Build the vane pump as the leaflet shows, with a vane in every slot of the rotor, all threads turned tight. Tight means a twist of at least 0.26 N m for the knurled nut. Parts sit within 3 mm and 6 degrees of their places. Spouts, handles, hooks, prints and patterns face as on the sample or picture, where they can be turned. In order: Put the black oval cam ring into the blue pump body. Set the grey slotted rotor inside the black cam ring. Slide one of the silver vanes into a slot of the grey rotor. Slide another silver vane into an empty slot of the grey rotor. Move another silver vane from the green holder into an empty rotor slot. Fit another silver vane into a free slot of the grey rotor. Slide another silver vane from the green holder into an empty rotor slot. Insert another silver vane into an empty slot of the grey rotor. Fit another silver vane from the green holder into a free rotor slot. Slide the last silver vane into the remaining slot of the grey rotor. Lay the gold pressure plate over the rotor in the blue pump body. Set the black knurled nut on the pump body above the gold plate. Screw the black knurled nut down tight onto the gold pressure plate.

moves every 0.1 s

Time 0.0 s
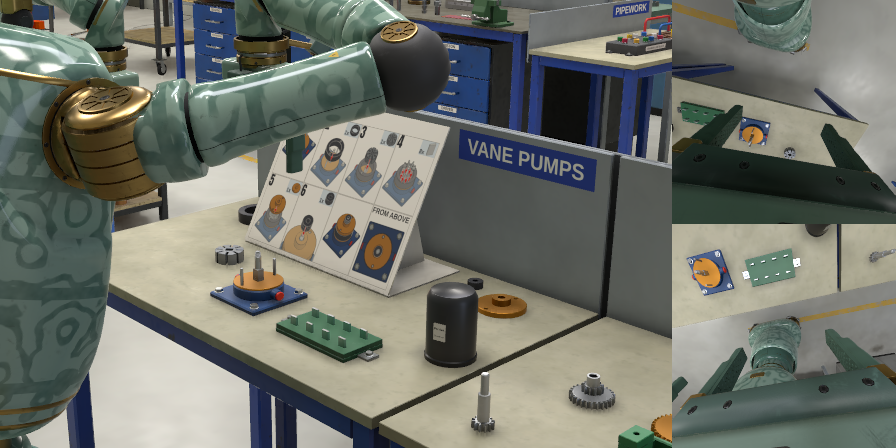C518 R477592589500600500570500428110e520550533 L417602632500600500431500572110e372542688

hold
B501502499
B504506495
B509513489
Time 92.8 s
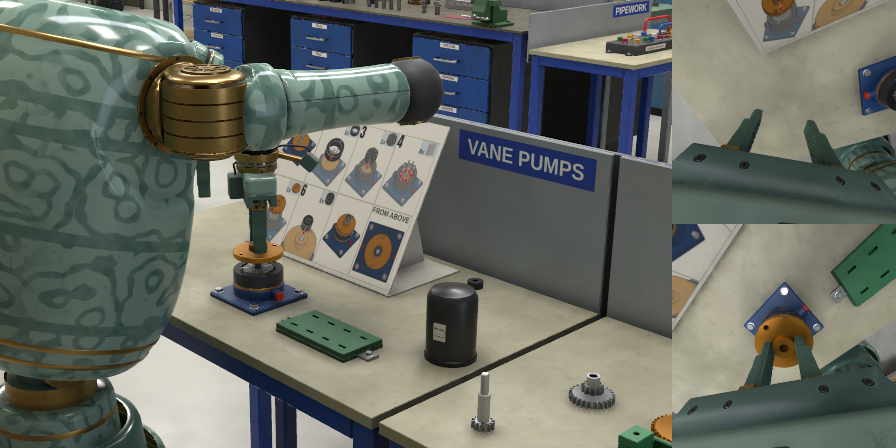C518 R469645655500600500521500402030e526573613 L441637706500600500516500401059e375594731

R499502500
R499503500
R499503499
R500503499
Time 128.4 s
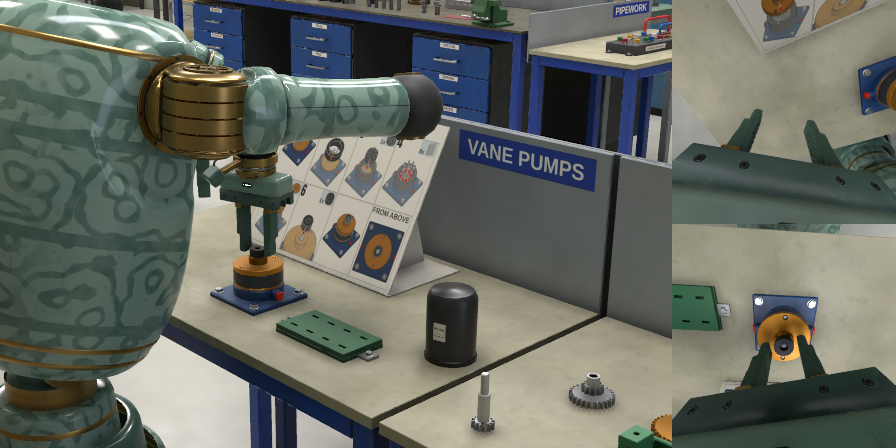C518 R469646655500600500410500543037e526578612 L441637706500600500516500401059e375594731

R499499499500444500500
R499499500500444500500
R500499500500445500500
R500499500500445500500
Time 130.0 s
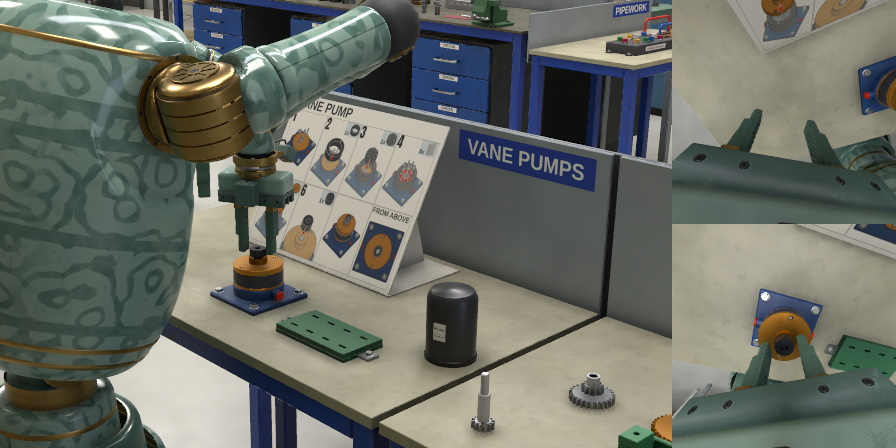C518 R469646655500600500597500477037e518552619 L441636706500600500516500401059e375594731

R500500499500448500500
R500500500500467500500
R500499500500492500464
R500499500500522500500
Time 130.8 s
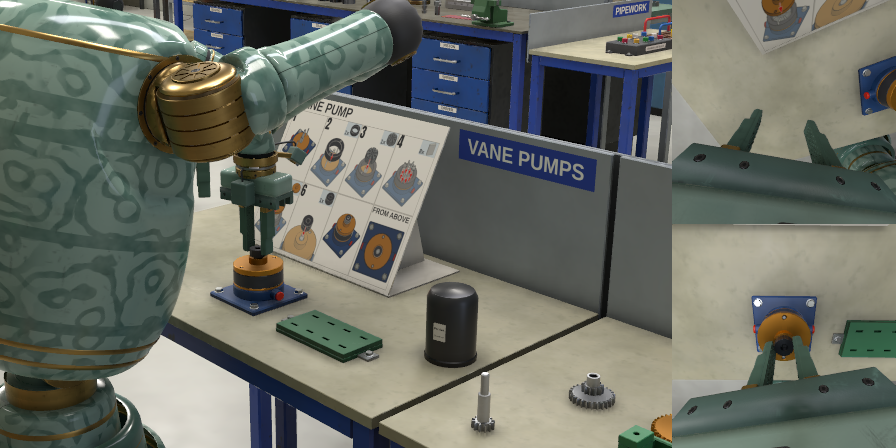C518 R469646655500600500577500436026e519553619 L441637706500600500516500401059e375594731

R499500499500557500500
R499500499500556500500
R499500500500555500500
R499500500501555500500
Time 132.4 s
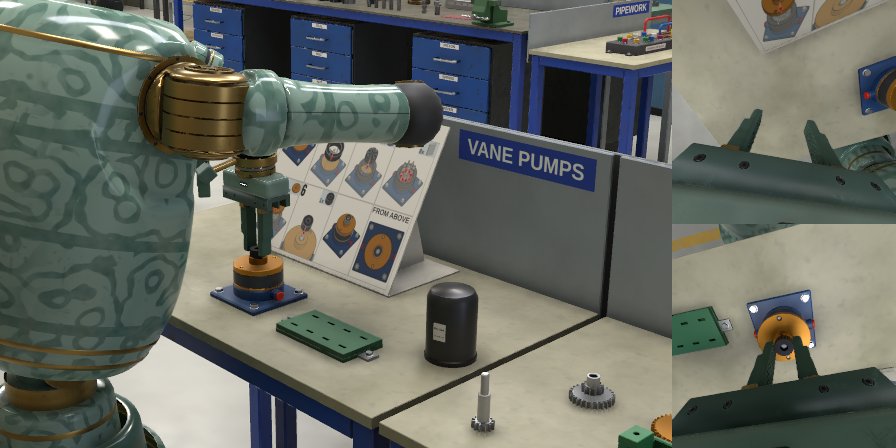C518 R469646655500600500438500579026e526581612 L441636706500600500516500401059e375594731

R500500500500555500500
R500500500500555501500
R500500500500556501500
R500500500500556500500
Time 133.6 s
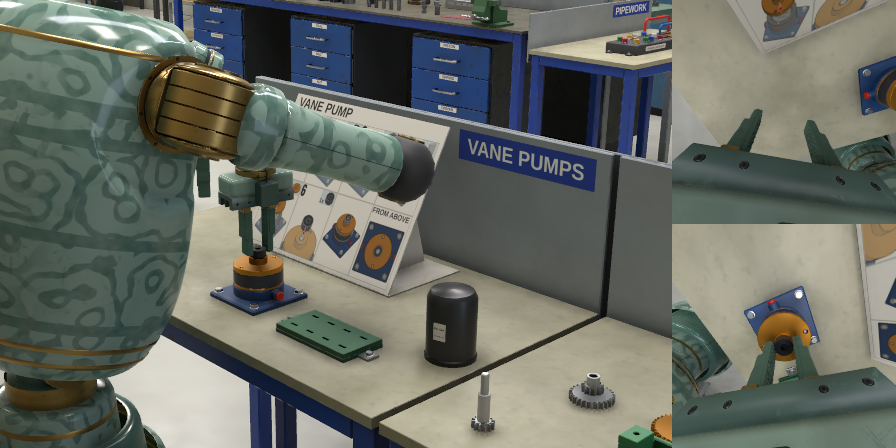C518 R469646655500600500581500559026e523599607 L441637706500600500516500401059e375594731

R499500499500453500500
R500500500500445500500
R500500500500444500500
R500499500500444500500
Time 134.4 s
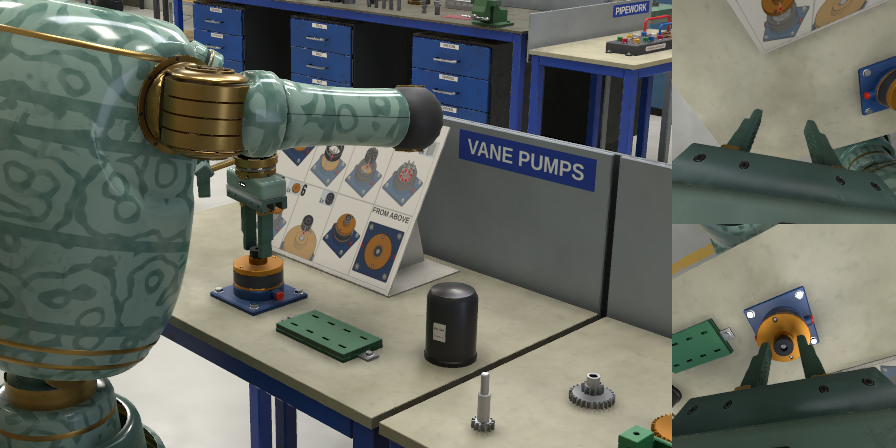C518 R469647655500600500435500576037e526582611 L441637706500600500516500401059e375594731

R500499499500444500500
R500499499500444500500
R499499500500445500500
R499499500500445500500
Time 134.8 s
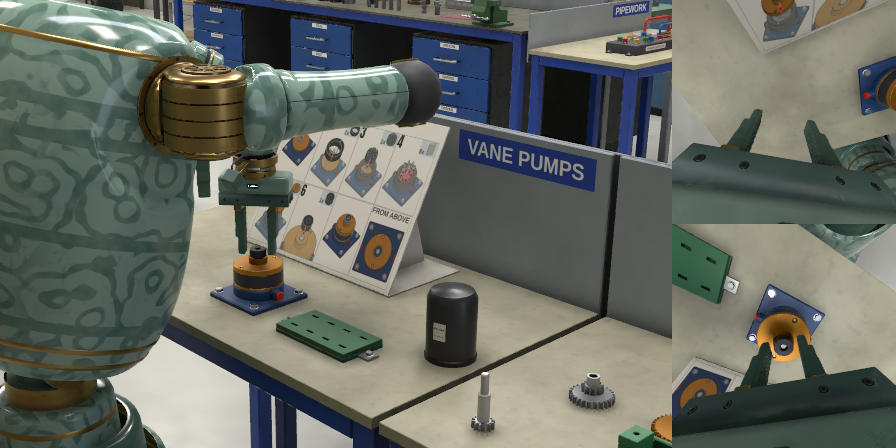C518 R469646655500600500400500502037e525574614 L441637706500600500516500401059e375594731

R500500500500444500500
R500500499500444500500
R500499499500445500500
R500499500500445500500
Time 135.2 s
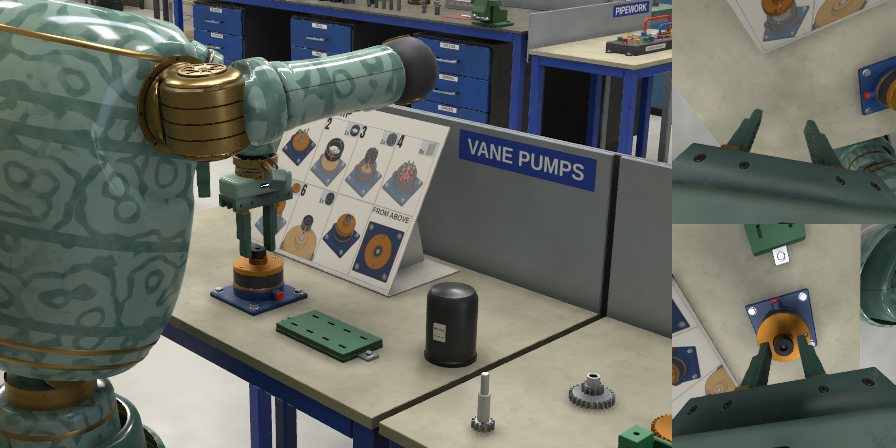C518 R469647655500600500431500427037e524566615 L441637706500600500516500401059e375594731

R500499500500444500500
R500499500500444500500
R500499499500444500500
R500500499500444500500
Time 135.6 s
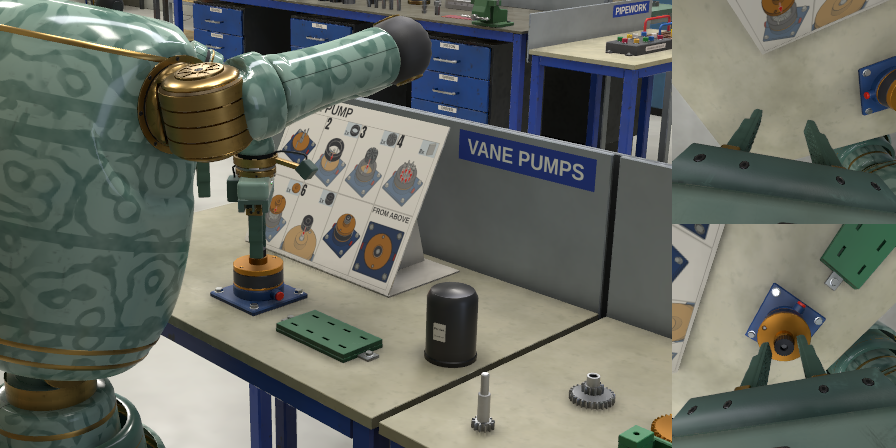C518 R469647654500600500519500402037e521558617 L441636706500600500516500401059e375594731

R500500500500445500500
R499499500500445500500
R499499500500444499500
R500499500500444499500
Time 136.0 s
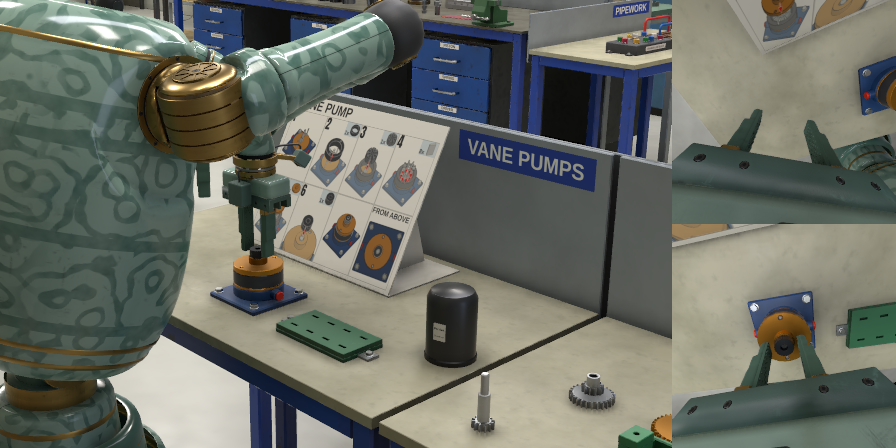C518 R469647655500600500580500439037e519554619 L441636706500600500516500401059e375594731

R500499500500444500500
R500500499499445500500
R500500499500448500500
R500499500500467500500
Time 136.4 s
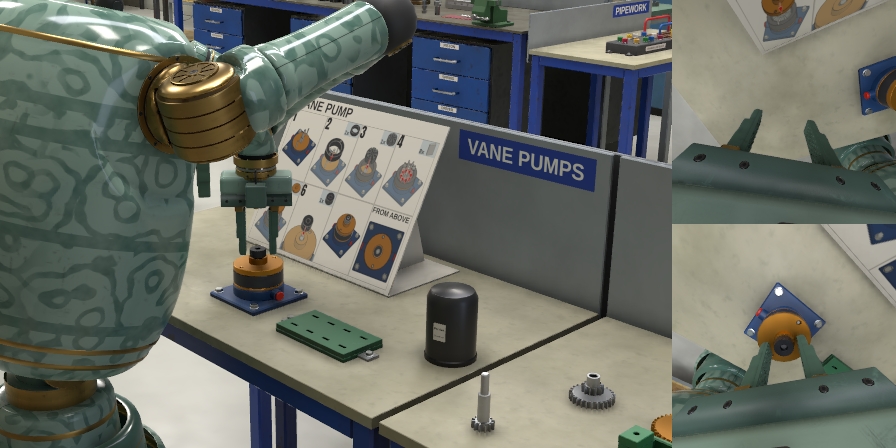C518 R469647655500600500599500512037e517550620 L441637706500600500516500401059e375594731

R500499500500492500463
R500500500500522500500
R500500499500544500500
R500500499500554500500
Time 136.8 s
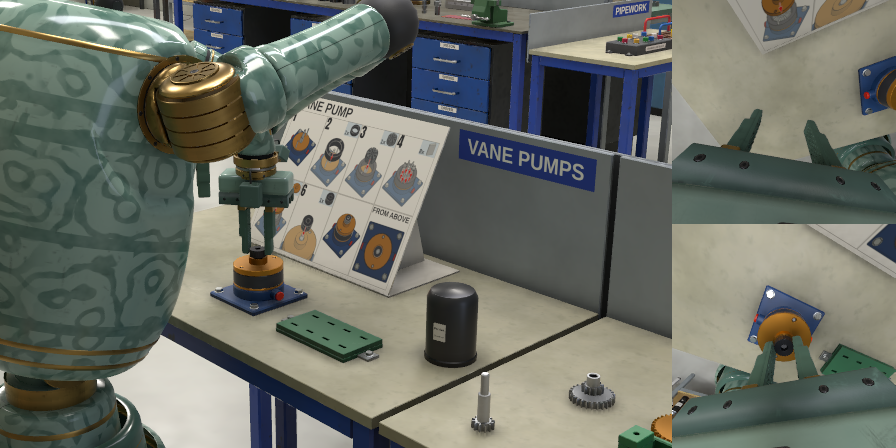C518 R469647655500600500596500473026e517551619 L441637706500600500516500401059e375594731

R500500499500556500500
R500500499500556500500
R499500499500556500500
R499500499500556500500
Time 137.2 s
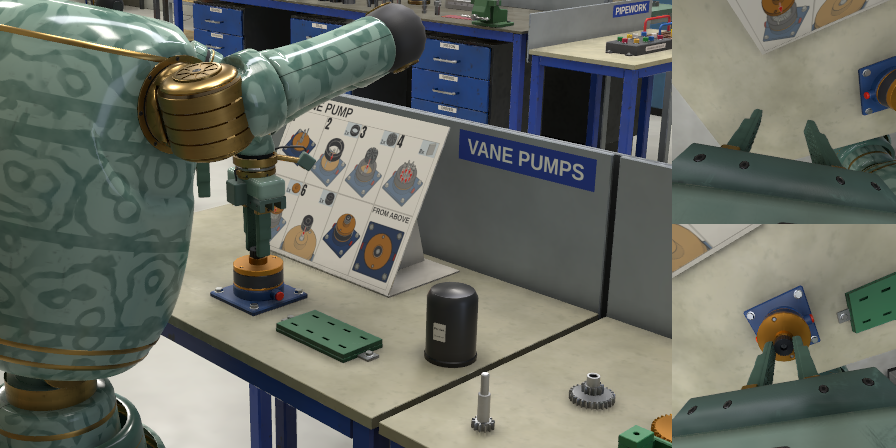C518 R469647655500600500544500410026e520555618 L441636706500600500516500401059e375594731

R500500500500554501500
R500499500500481500500
hold
hold
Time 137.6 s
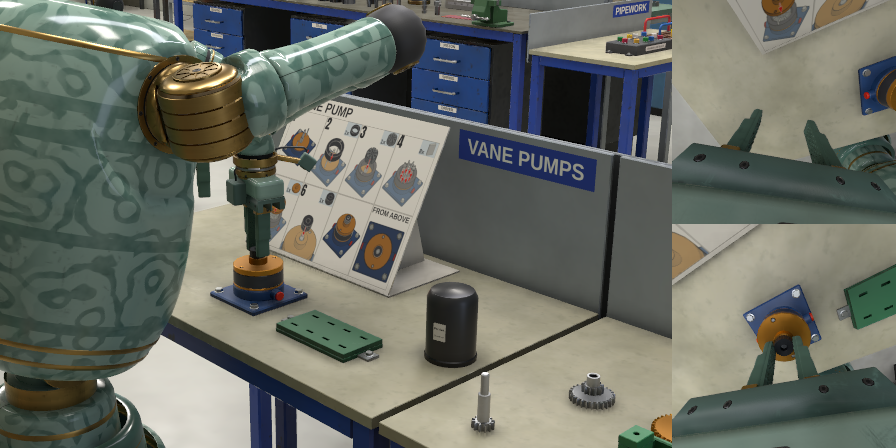C518 R469647655500600500549500413026e520556618 L441636706500600500516500401059e375594731

hold
hold
R500499499500523500500
R500499499500542500500
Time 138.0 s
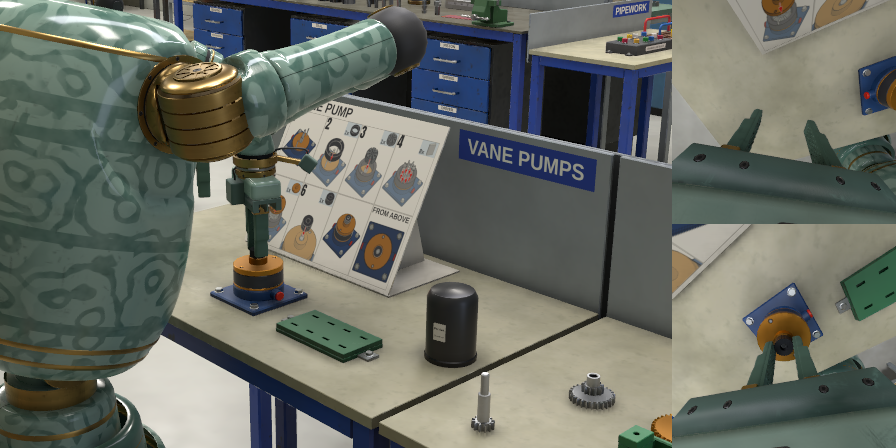C518 R469646655500600500529500404026e520556618 L441637706500600500516500401059e375594731

R500500500500532500500
R500500500500512500500
hold
hold
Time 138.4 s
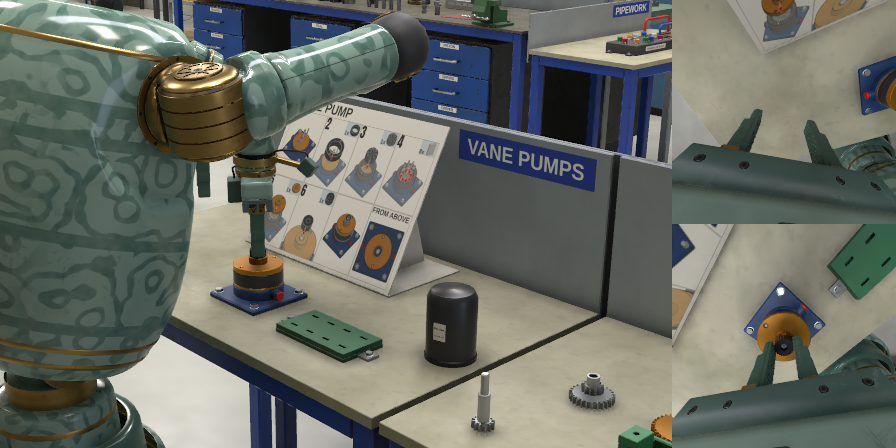C518 R469646655500600500511500401026e521558618 L441636706500600500516500401059e375594731

R499500500501524500500
R499500500501547500500
R500500500500555500500
R500500499500552500500
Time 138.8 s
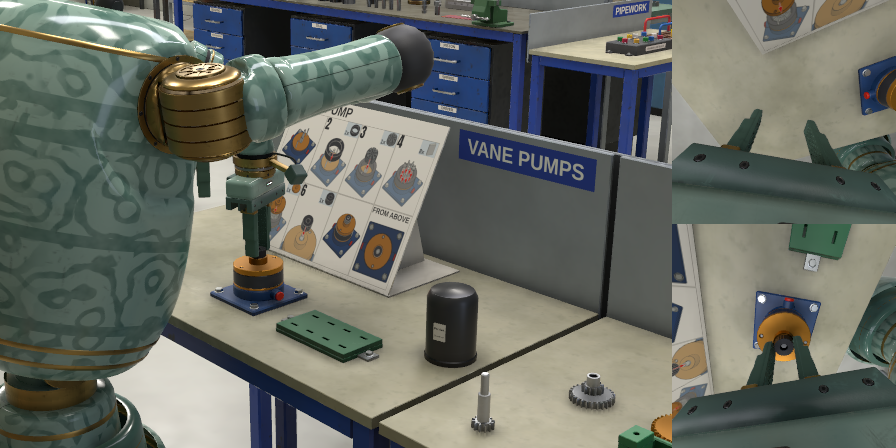C518 R469646655500600499449500414026e522562617 L441637706500600500516500401059e375594731

R500500500501533500500
R500500500500512500500
hold
hold
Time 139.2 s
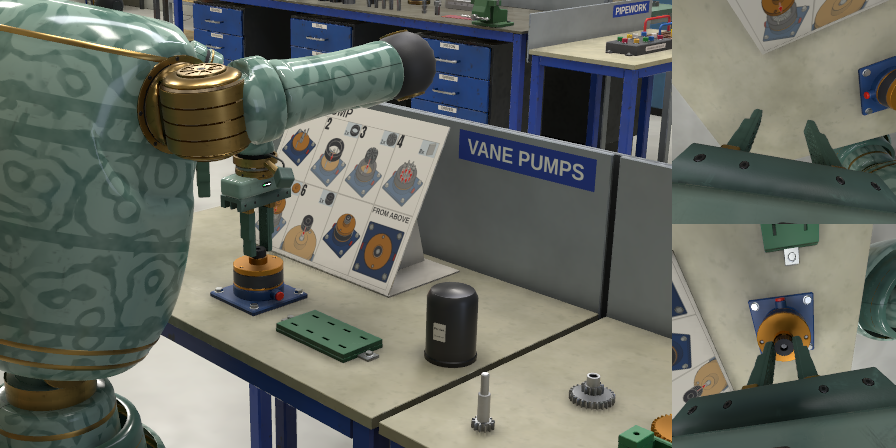C518 R469647655500600499434500425025e523565616 L441636706500600500516500401059e375594731

R500500500500478500511
R500500500500455500500
R500499499500445500500
R499499499500452500464
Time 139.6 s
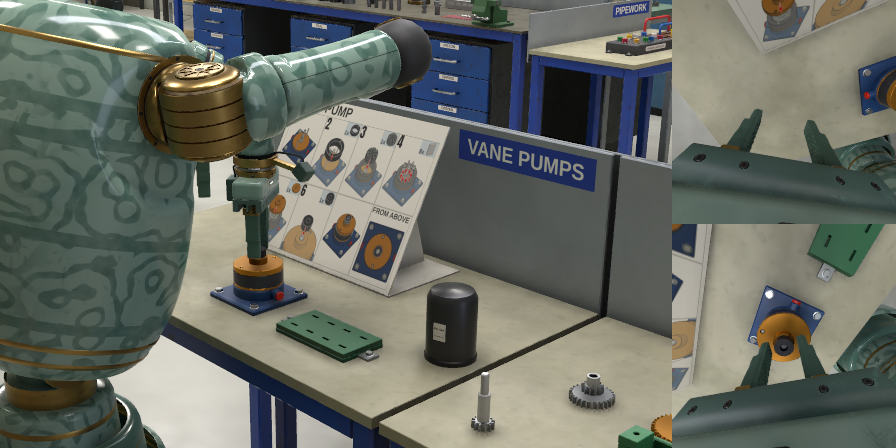C518 R469646655500600500490500400036e522560617 L441637706500600500516500401059e375594731

R499499500500490500500
R500500499500532500500
R500500499501552500500
R500500499501552500500
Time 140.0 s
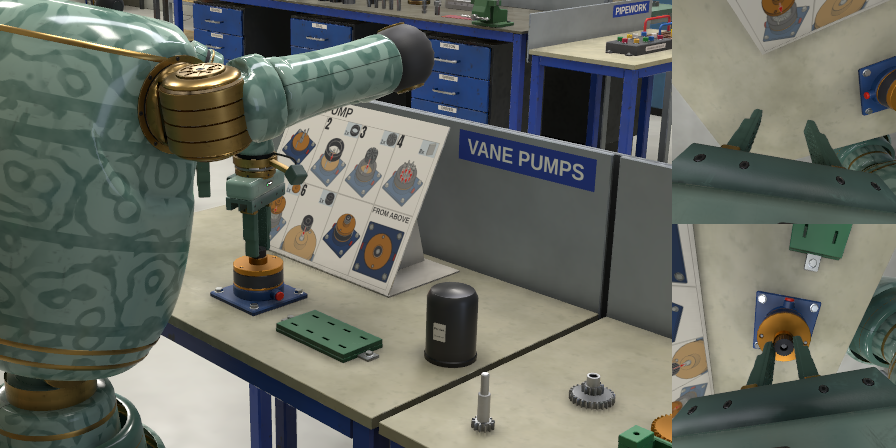C518 R469646655500600500450500413026e523562617 L441637706500600500516500401059e375594731

R500500499500534500500
hold
hold
R499500500
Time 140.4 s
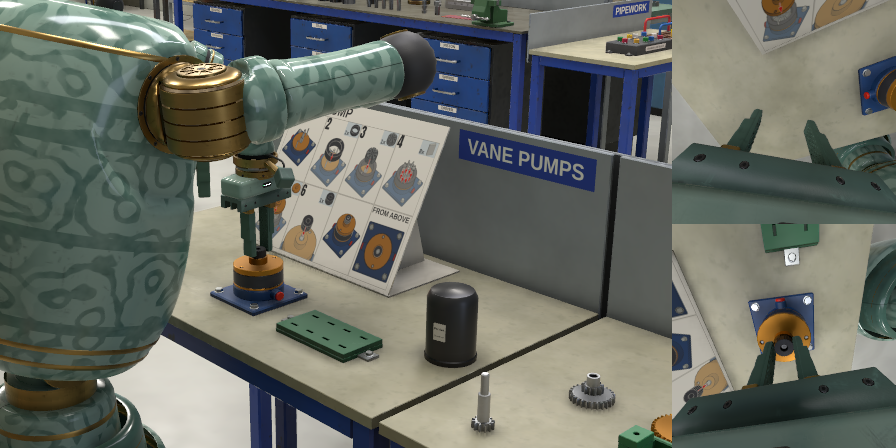C518 R469647655500600500434500425025e523564616 L441636706500600500516500401059e375594731

R499500500500497500511
R499500500500478500500
R500499500500457500500
R500499500500446500500
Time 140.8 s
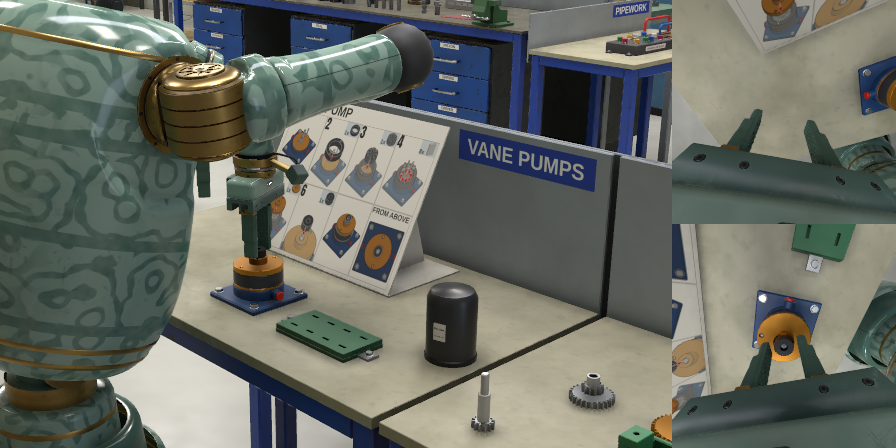C518 R469647655500600500471500404036e522562617 L441637706500600500516500401059e375594731

R500499499500452500464
R500499500500491500500
R499500500500532500500
R500500499500552500500
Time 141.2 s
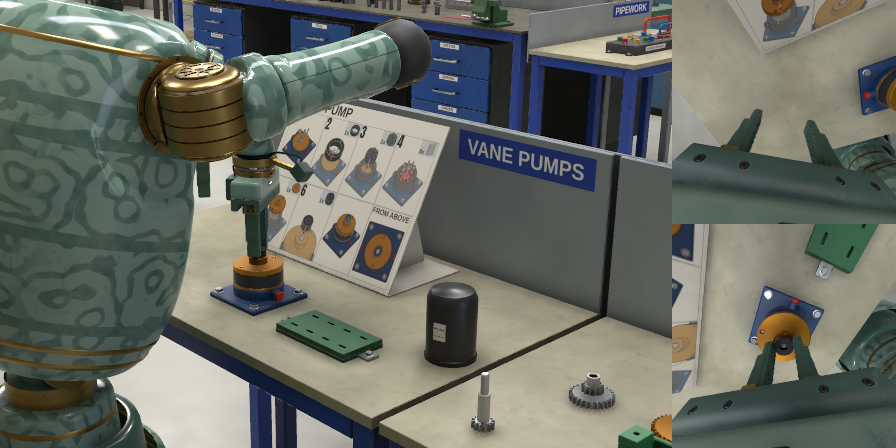C518 R469647655500600500468500405026e522561617 L441636706500600500516500401059e375594731

R500500499500552500500
R500500499500533500500
R499500500501512500500
hold
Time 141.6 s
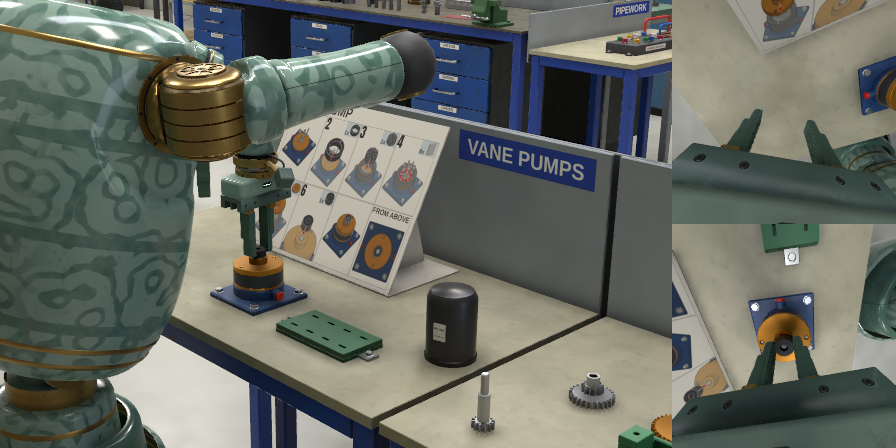C518 R469647655500600500434500425026e523564616 L441636706500600500516500401059e375594731

hold
R499499500500477500511
R499499500500454500500
R500499500500445500500
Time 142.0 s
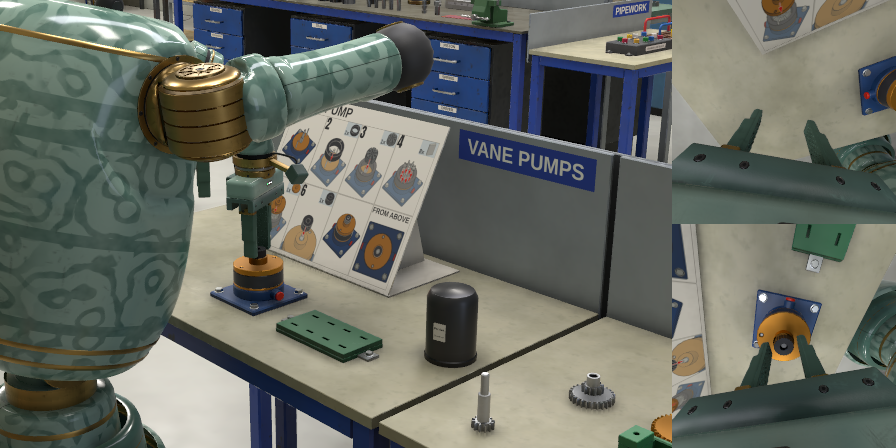C518 R469646655500600500471500404036e522562617 L441637706500600500516500401059e375594731

R500500499500452500464
R500500500500491500500
R500500500500532500500
R500499499500552500500
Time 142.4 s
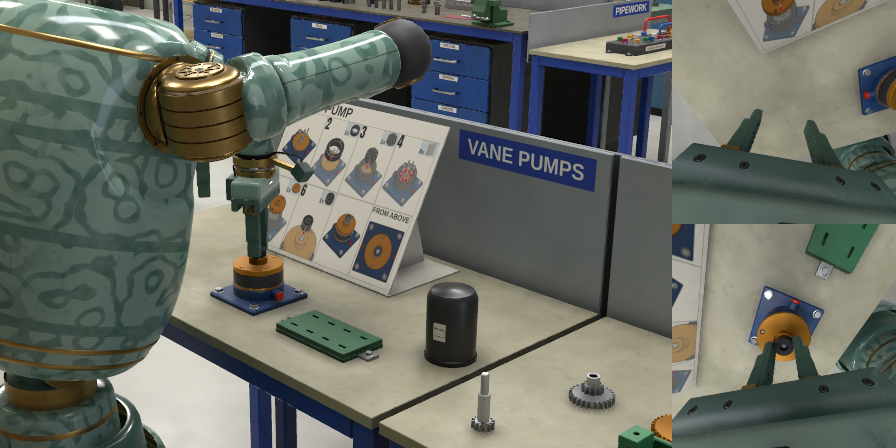C518 R469647655500600500468500405026e522561617 L441636706500600500516500401059e375594731

R500500499500552500500
R499500499500533500500
R499500500501513500500
hold
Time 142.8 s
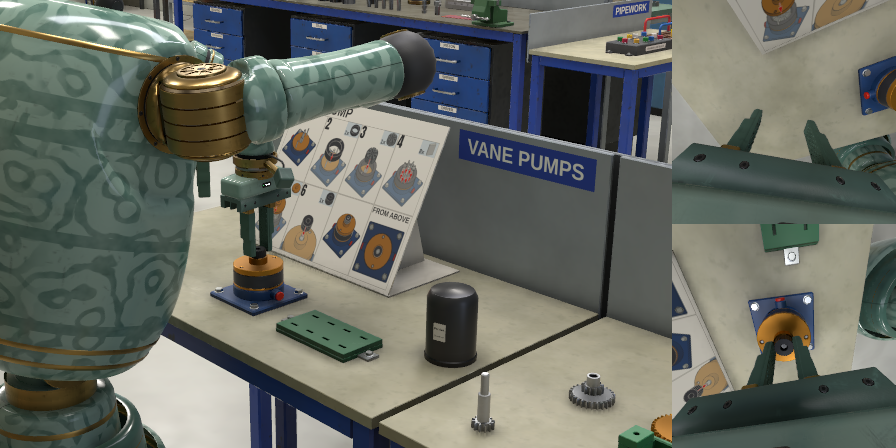C518 R469647655500600500434500425026e523564616 L441636706500600500516500401059e375594731

hold
R500500499500477500511
R500500499500454500500
R499499500500445500500
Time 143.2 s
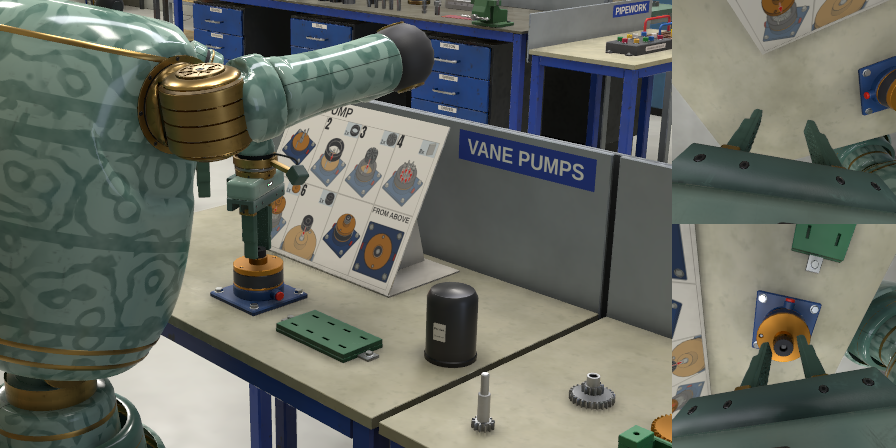C518 R469647654500600500471500404036e523562616 L441637706500600500516500401059e375594731

R500499500500452500464
R500499500500491499500
R500499500500532500500
R500499499500552500500
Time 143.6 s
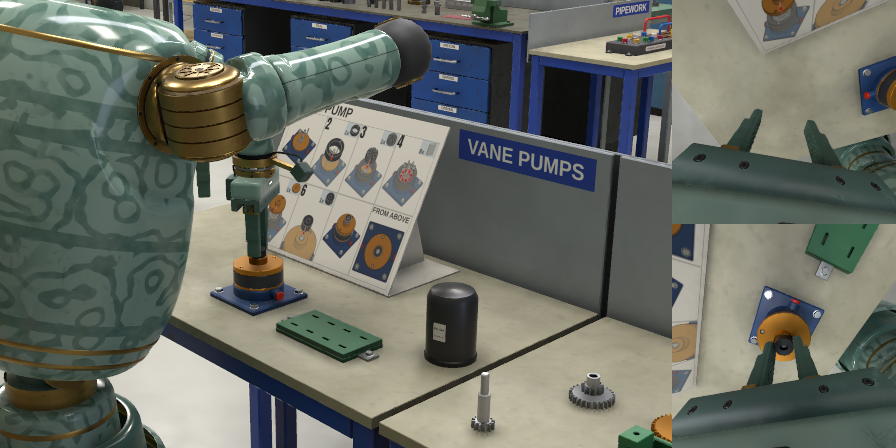C518 R469646655500600500468500405026e522560617 L441637706500600500516500401059e375594731

R500500499500552500500
R499500500500533500500
R499500500501513500500
hold
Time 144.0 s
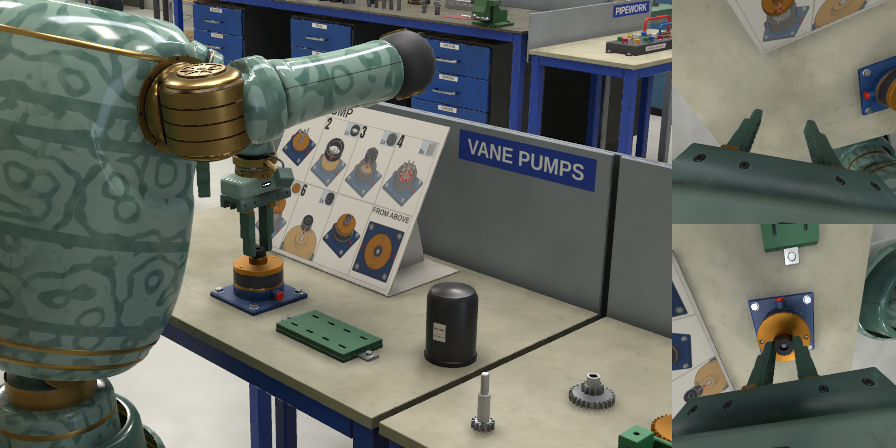C518 R469646655500600500433500425026e523564616 L441636706500600500516500401059e375594731

R500500499
R500500499500500500511
hold
hold
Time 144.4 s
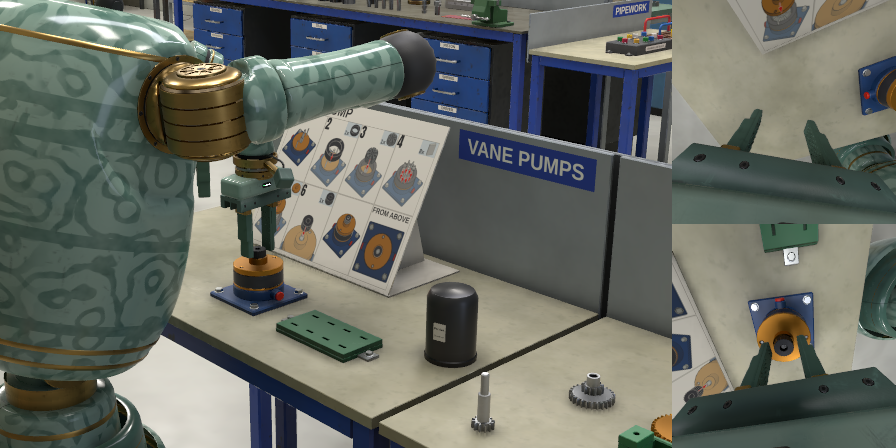C518 R469647654500600500433500425036e523564616 L441637706500600500516500401059e375594731

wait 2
R500501500
R499502500
R499502500
hold
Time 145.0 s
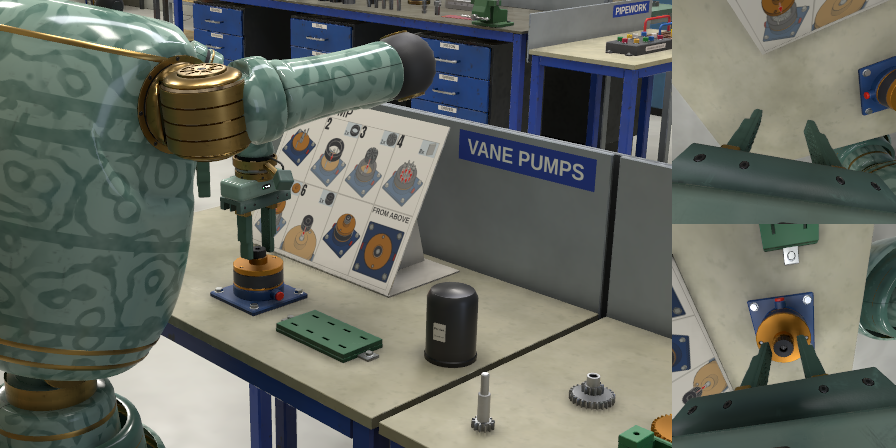C518 R469647655500600500433500425036e523565616 L441637706500600500516500401059e375594731

hold
hold
R500499499500500500464
hold
hold
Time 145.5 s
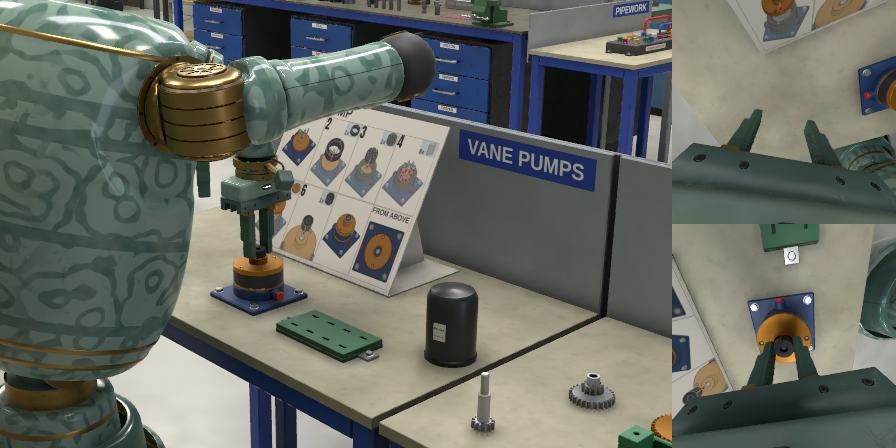C518 R469647655500600500433500425026e523565616 L441637706500600500516500401059e375594731

hold
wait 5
R499499500500503500500
R499499500500510500500
R500499499500515500500
